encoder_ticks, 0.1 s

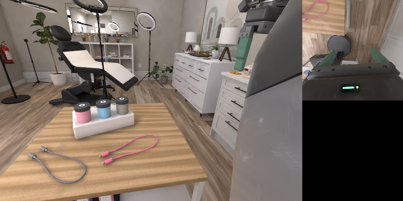R joints 40 20 80 0 81 -40, 358 -335 1166, 0 0 -100, 0 -100 0, 110. Torso joints 496. Base. Camera 106 46 1215, 86 -32 -40, -34 -94 3
2502,2271,2958,2048,2964,1594,110,496,0,0,2048

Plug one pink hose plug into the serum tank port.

2501,2270,2958,2048,2964,1595,110,496,9,63,2002
